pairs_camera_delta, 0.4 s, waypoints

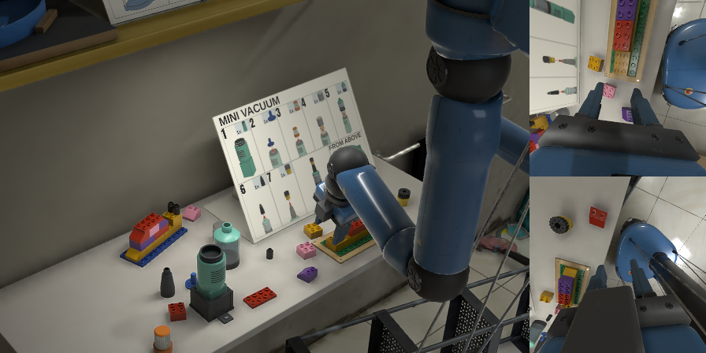R 397 51 1869, -3 84 54, 94 20 -26, 44. L 139 110 1775, -9 58 81, 58 69 -44, 49. Base. Camera 1132, 3 -84 -54

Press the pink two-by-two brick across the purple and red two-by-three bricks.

R: position x=+0 y=+0 z=+1 rotation rx=+0.1 ry=+0.2 rz=-0.1 | L: position x=-43 y=+7 z=+24 rotation rx=-19.1 ry=+4.4 rz=-0.4 | base forward=+0 left=+0 turn_left=+0.0
